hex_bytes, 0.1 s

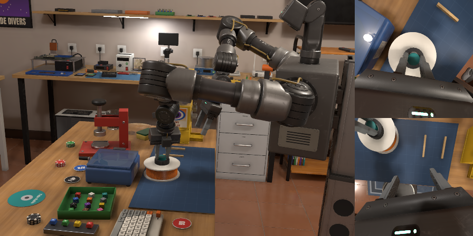R 113 489 1492, -34 94 -2, -20 -5 98, 80. L -41 557 1355, -8 94 33, 97 0 24, 30. Camera 643, 1 29 96, 100 -3 0

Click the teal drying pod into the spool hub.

8007FF8008008007FF4637FC7FE7FD8008007FFD27
